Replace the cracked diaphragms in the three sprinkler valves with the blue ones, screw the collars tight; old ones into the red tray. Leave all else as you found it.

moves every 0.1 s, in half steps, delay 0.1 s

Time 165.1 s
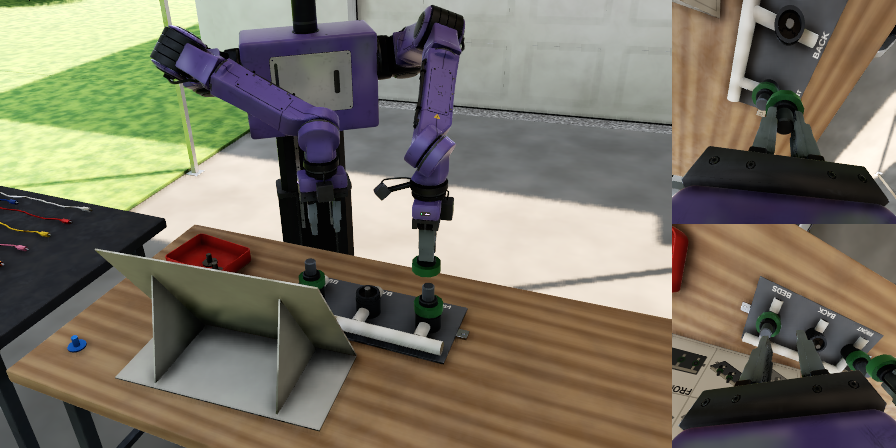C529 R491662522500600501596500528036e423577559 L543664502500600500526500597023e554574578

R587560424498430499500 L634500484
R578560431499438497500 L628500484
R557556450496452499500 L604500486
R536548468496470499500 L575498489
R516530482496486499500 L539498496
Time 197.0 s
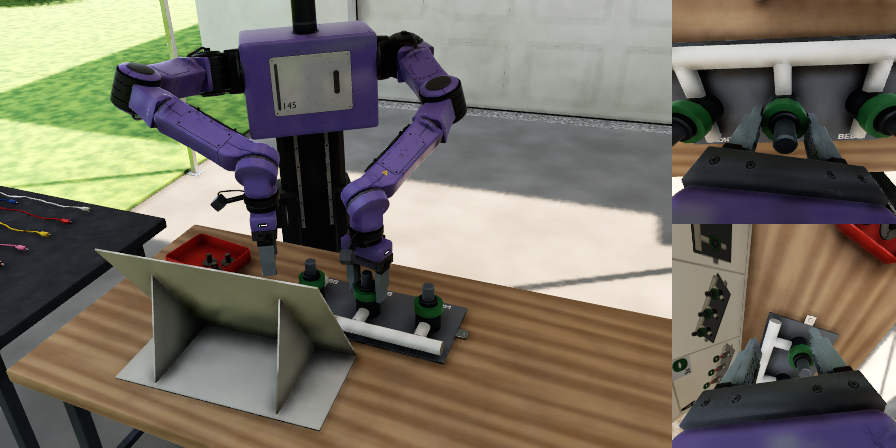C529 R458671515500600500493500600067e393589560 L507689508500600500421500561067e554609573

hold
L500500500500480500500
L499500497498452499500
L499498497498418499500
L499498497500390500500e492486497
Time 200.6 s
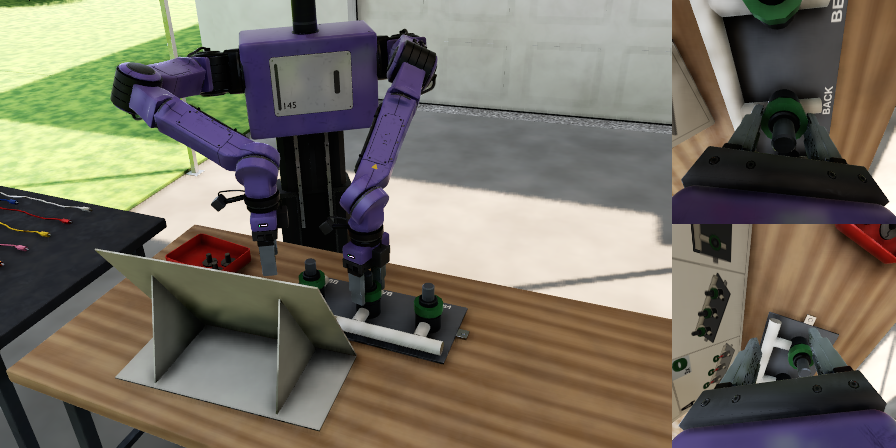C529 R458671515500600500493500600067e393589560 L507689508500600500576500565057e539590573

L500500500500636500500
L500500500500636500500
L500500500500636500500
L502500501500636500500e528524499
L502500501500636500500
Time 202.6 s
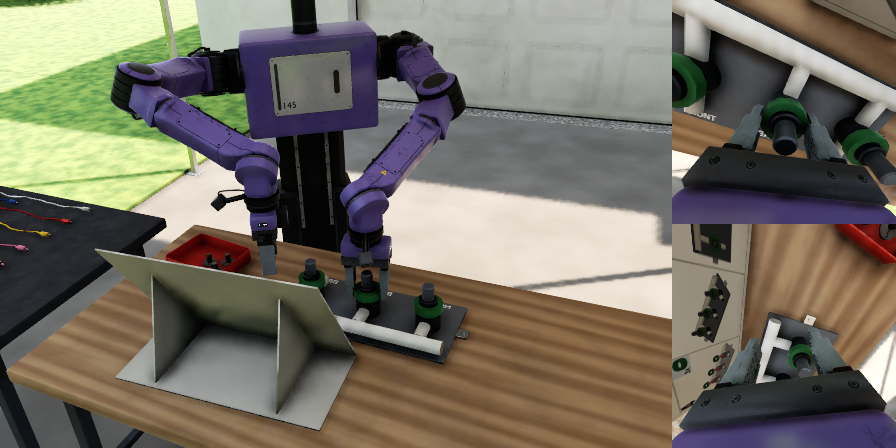C529 R458671515500600500493500600067e393589560 L507689508500600500408500540057e553608573

hold
L499500496498512499500
hold
hold
L501500498500500500500
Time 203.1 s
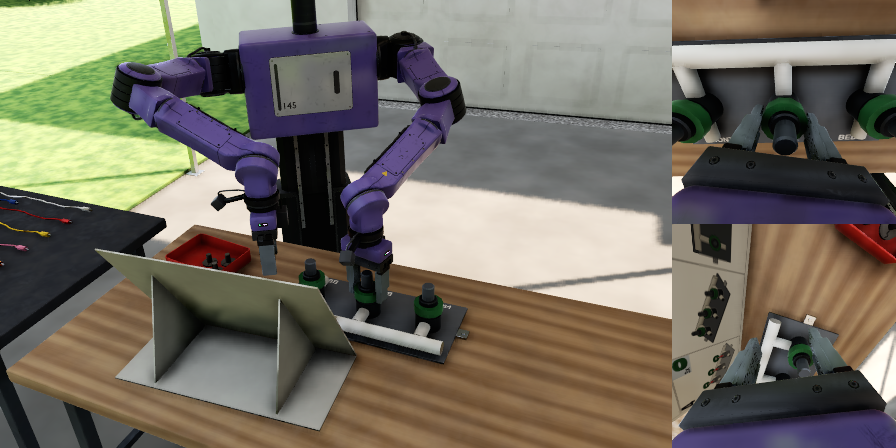C529 R458671515500600500493500600067e393589560 L507689508500600500421500561057e554610573

hold
hold
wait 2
L501500498500498500510
hold
hold
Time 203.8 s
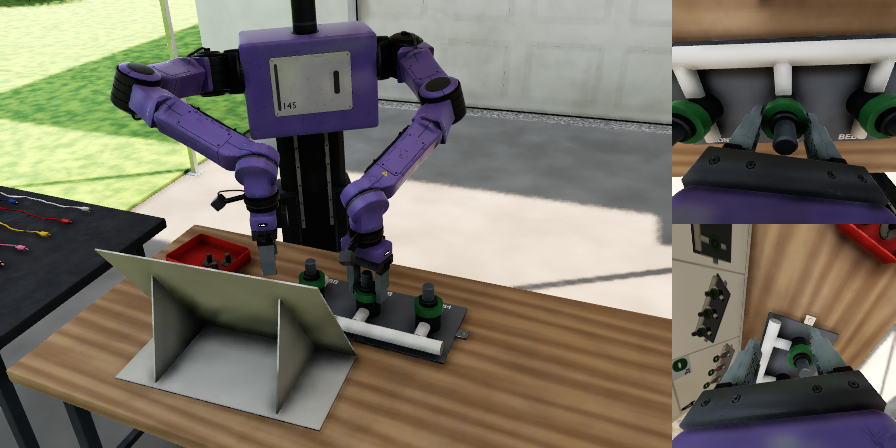C529 R458671515500600500493500600067e393589560 L508689508500600500421500561067e554610573

L497502501
L497500501500486500500
L498500499498460499500
L499498497498426499500
L501500498500394500500e494488498
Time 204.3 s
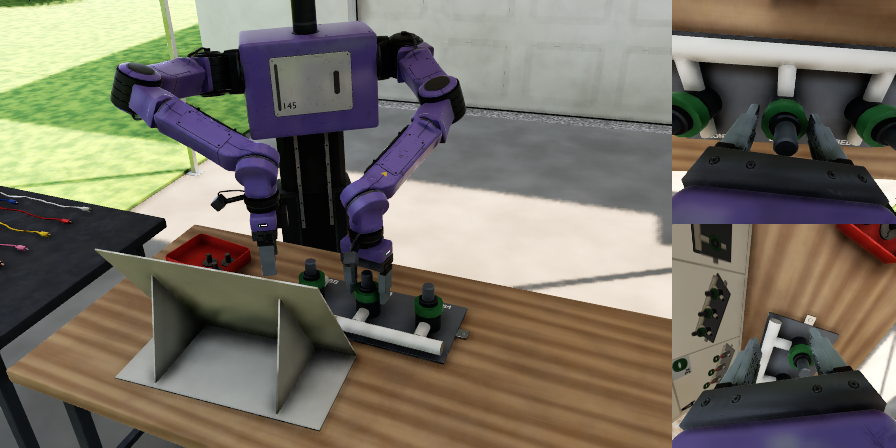C529 R458671515500600500493500600067e393589560 L507689508500600500409500542067e553608573

L500498500499374502500
L500500500500366500500
L500498500500366500500e491480497
L500500500500364500500
L500500500500364500500
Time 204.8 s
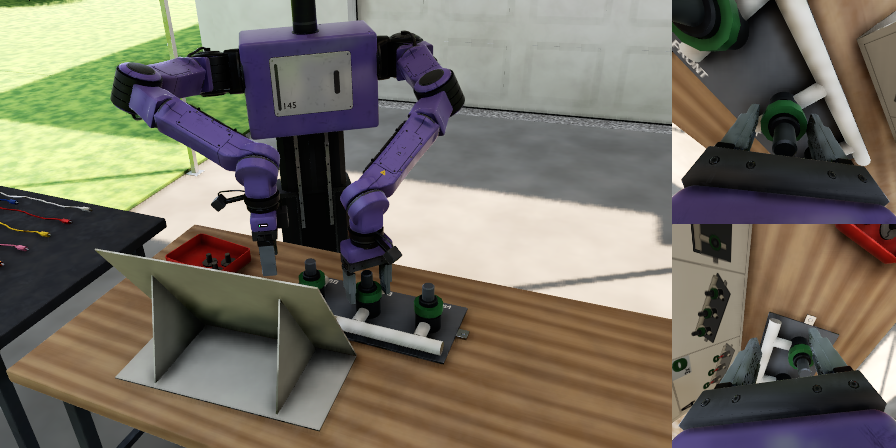C529 R458671515500600500493500600067e393589560 L507689508500600500417500444067e551604573

L500500500500364500500e490482499
L500498500500364500500
L499498502500364500500
L500498500500364500500e487480500
L500500500500364500500
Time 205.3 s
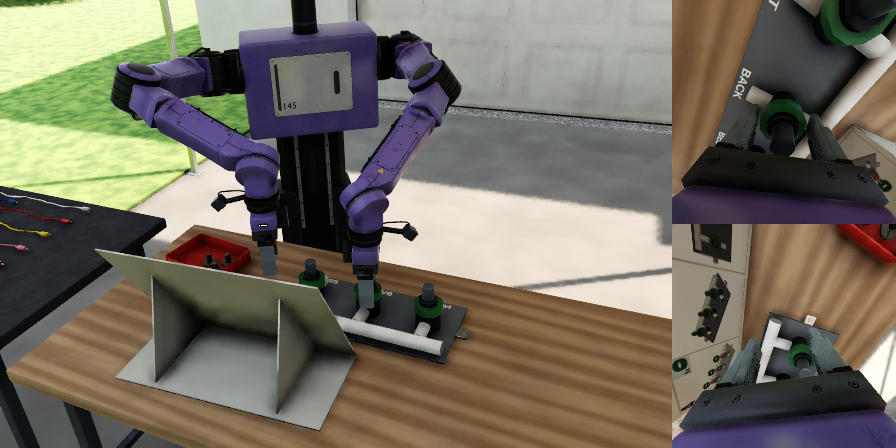C529 R458671515500600500493500600067e393589560 L507689508500600500510499401067e549599572

L500500500500364500500
L500500500500364500500
L500498500499364502500e485482499
L499500502499366502500
L502500501500366500500
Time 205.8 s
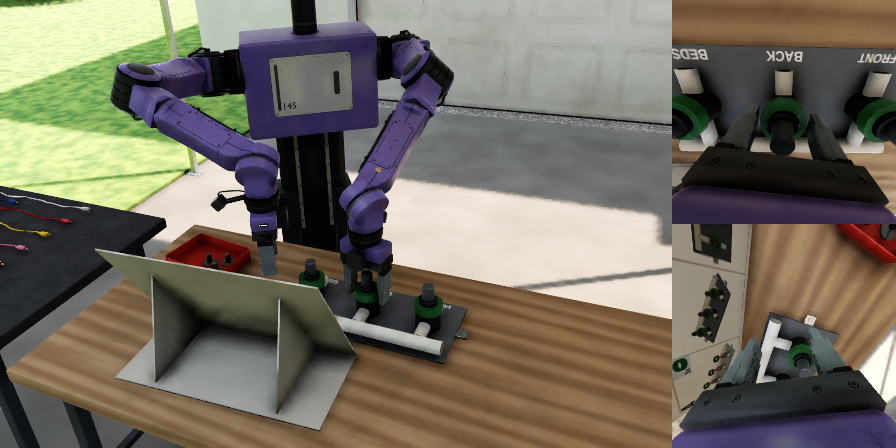C529 R458671515500600500493500600067e393589560 L507689508500600499592500462067e545595572

L500500500502364501500
L500498500500364500500
L500498500499364502500e478482501
L499498502500374500500
L502500501500390500500
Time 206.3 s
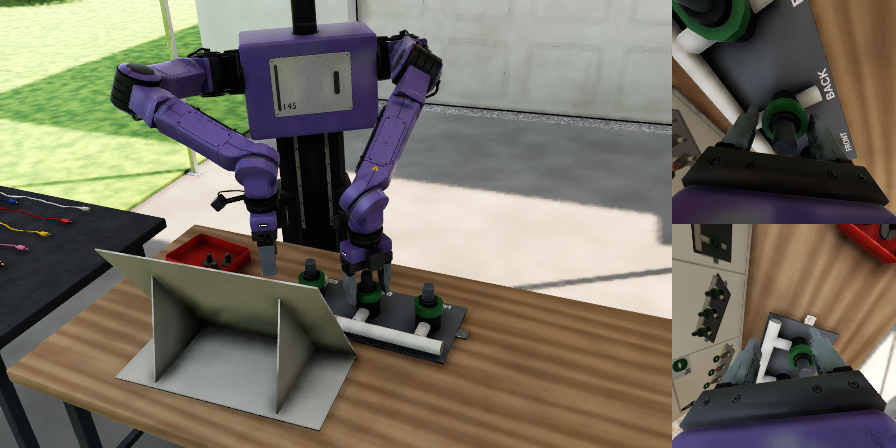C529 R458671514500600500493500600067e393589560 L507689508500600500578500562067e539591572

L500500500500420500500
L501500498500456500500
L500500500500484500475
hold
hold
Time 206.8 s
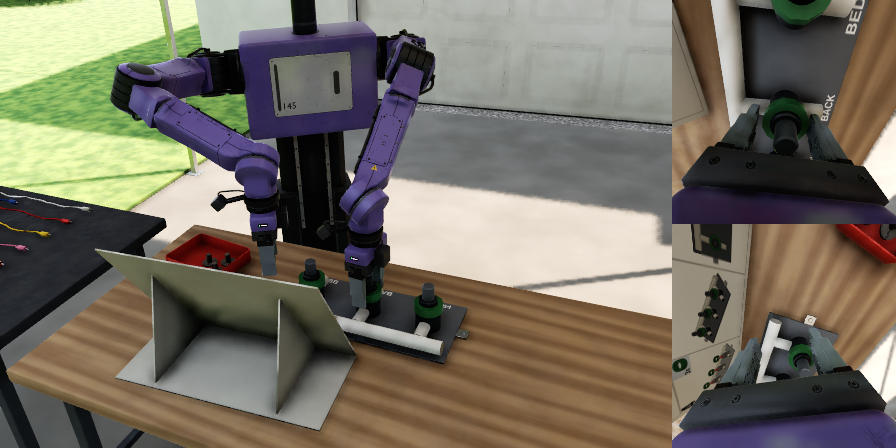C529 R458671514500600500493500600067e393589560 L507689508500600500551500586067e536590573

hold
hold
hold
L498498499499514502500
L498498499499542502500
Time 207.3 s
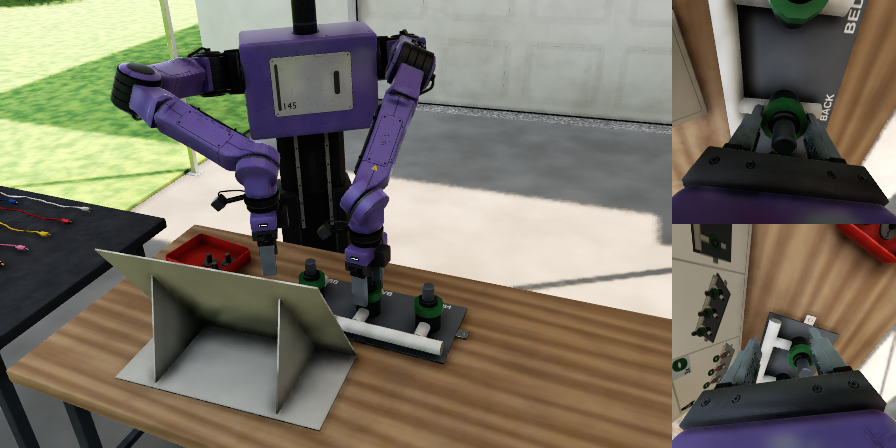C529 R458671515500600500493500600067e393589560 L508689508500600500553500585057e536590573

L498500499499576502500e522508499
L498500499499608502500
L498500499499628502500
L500500500499636502500e530518498
L500500500500638500500
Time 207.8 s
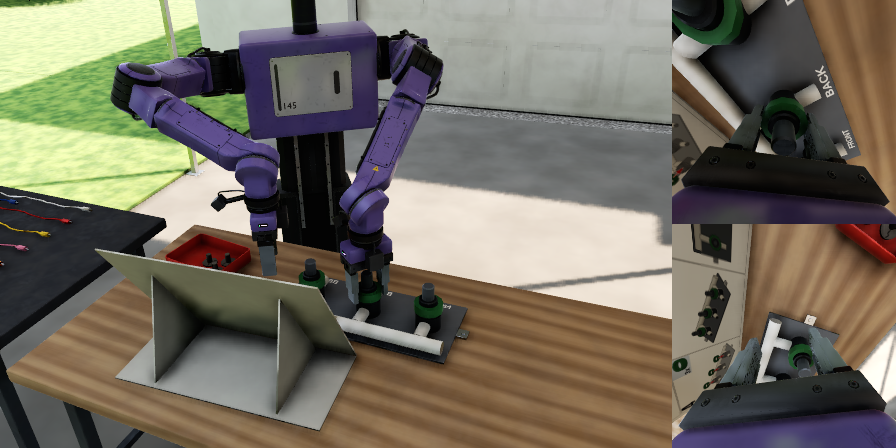C529 R458671514500600500493500600067e393589560 L507689508500600500598500520057e541592572

L500500500500638500500
L500500500500638500500e528526499
L502500501500640500500
L502500501500640500500
L502500501500640500500
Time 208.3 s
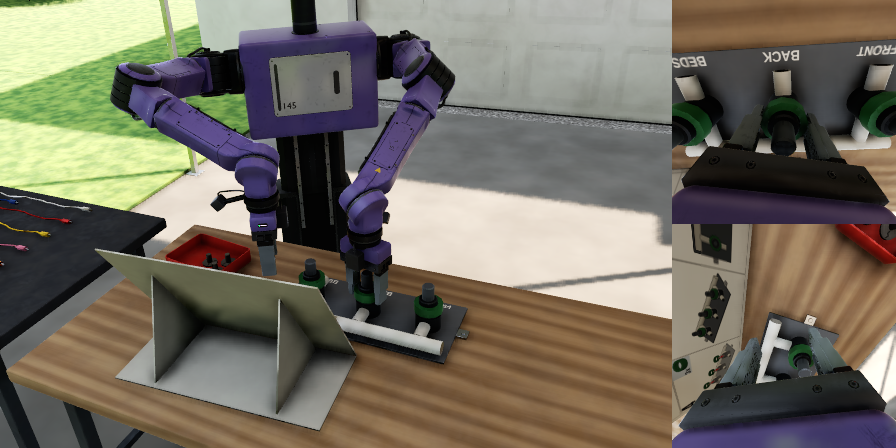C529 R458671514500600500493500600067e393589560 L507690508500600500562500421057e547597572

L503500499500638500500
L504500499500638500500e519524500
L504500499500638500500
L505500497500640500500
L503500497501640498500e511526504
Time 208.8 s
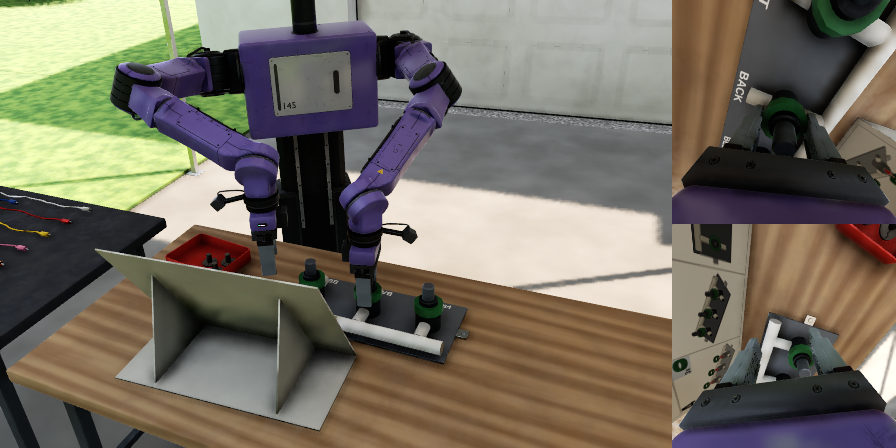C529 R458671515500600500493500600067e393589560 L507690508499600500458500409057e550602572

L503500497501640498500
L504500495501638498500
L504500495500638500500
L504500495498632499500e508520501
L502500494498618499500
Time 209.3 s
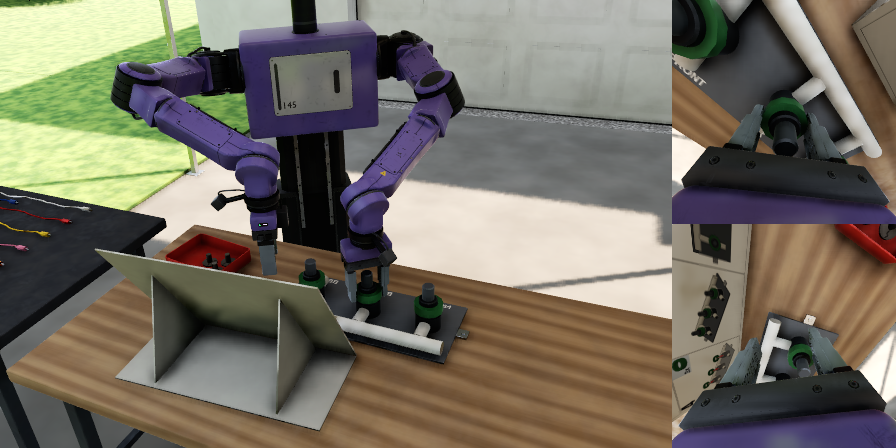C529 R458671515500600500493500600067e393589560 L507690508500600501400500495057e552607573

L502500494498600499500
L502500494498578499500
L500500494498562499500
L499500496498550499500
L501500498500538500500e505510504
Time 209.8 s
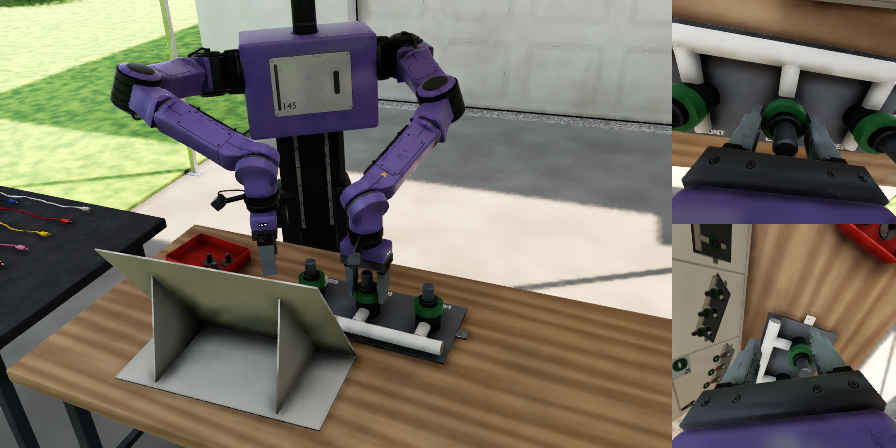C529 R458671514500600500493500600067e393589560 L507690508500600500414500552058e553609573

L502500501500524500500
hold
hold
hold
L502500501500500500500
hold
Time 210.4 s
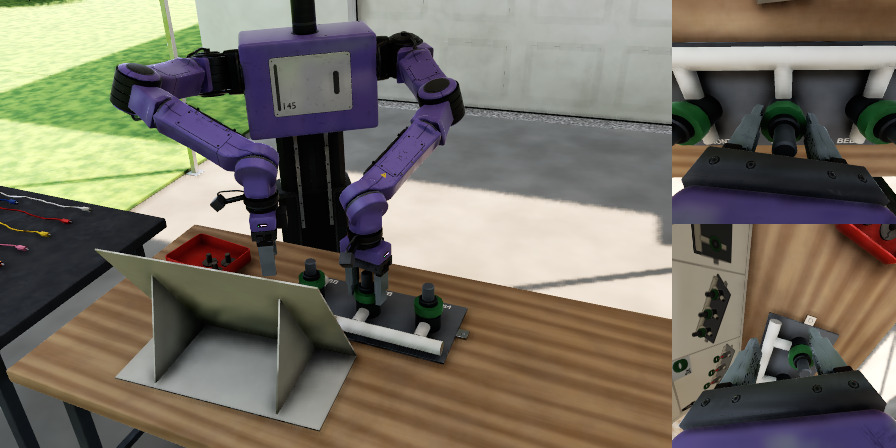C529 R458671515500600500493500600067e393589560 L507690507500600500419500559057e553610573

hold
hold
L502500501500500500510
hold
hold
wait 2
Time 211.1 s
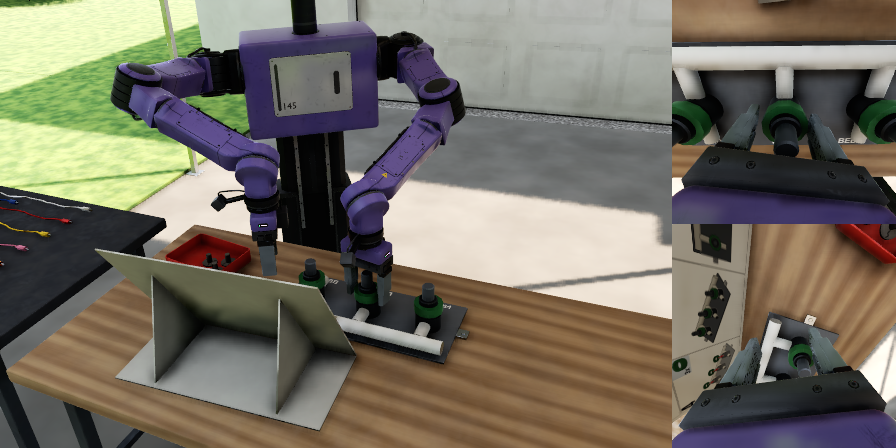C529 R458671515500600500493500600067e393589560 L507690507500600500419500559067e553610573

R499484502 L499484502500502500500
R499462504 L501462503
R491438520 L503438503500502500500
R480424542 L501424503
R471436556e449466533 L503406503500496500500e516454501
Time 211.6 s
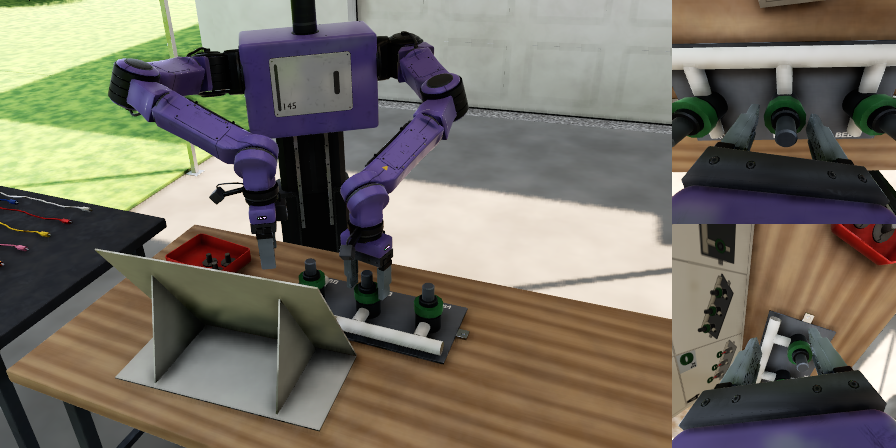C529 R457664516500600500493500600067e390583563 L508683508500600499420500560067e556605574

R469460555e452480530 L507388504500488500500e520446504
R478486541e468494519 L525388508502458501500e534436511
L551400513502422501500e546430520
L572434518502394501500e555440525
L579466522502382501500e556450529
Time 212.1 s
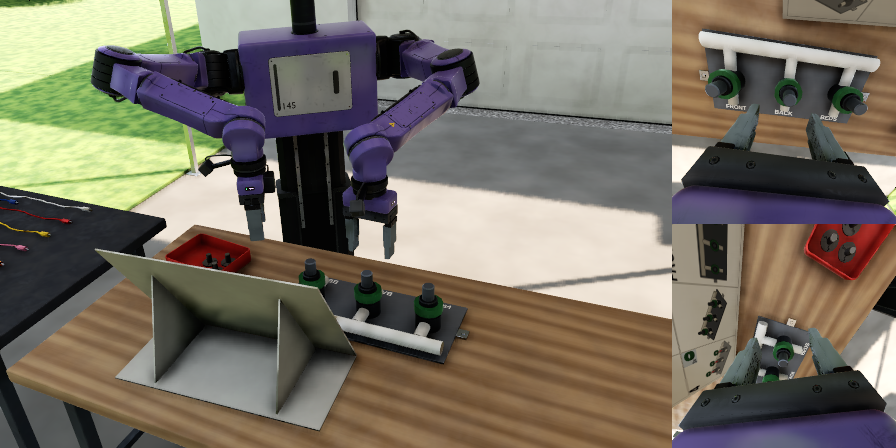C529 R452657525501600500493500600067e383581567 L513659509500600499405500532067e565591577

L569490521502394501500e546466526
L554498516503416499500
L530500510503448499500
L515500505
R498500499
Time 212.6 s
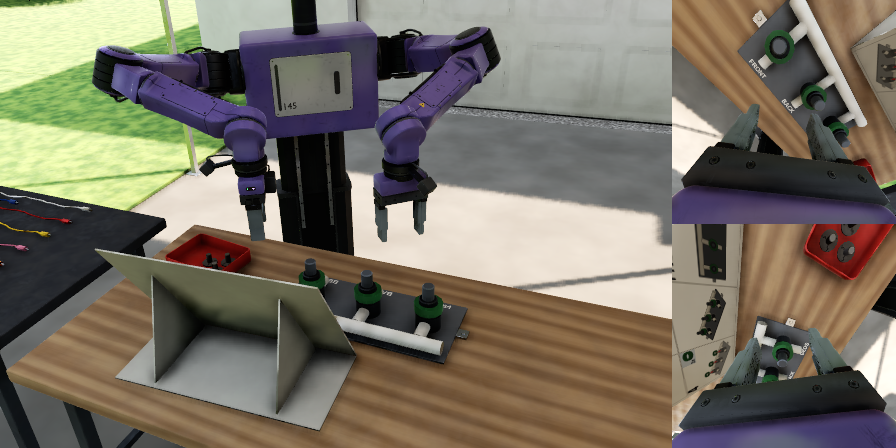C529 R452657525500600500493500600067e383581567 L525657513500600500406500467067e572585581

L502502501
L500502500500500500500
hold
hold
hold
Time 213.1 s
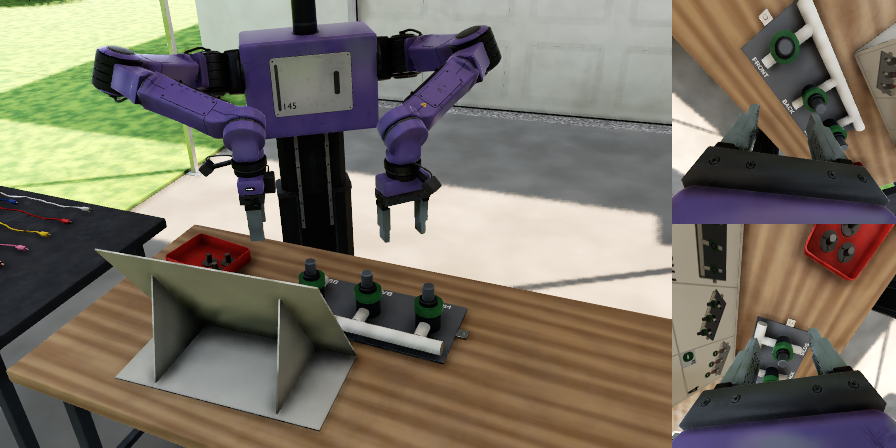C529 R452657525500600500493500600067e383581567 L526657513500600500406500465067e572585581

hold
hold
hold
hold
hold
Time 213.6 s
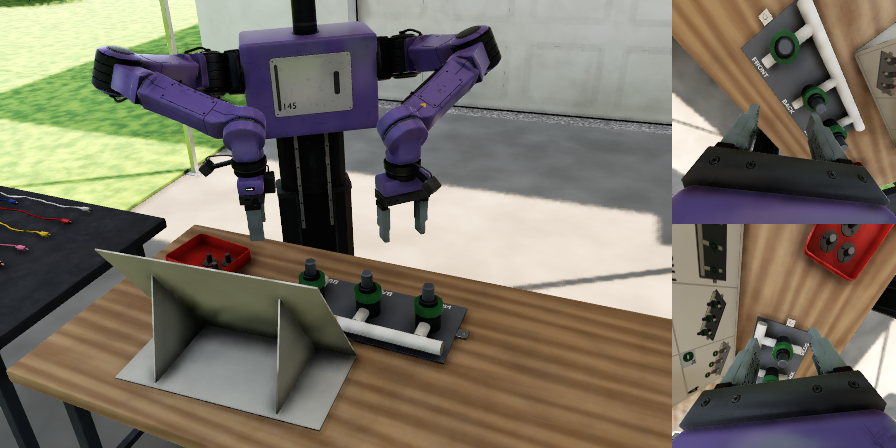C529 R452657525500600500493500600067e383581567 L526657513500600500406500466067e572585581

done
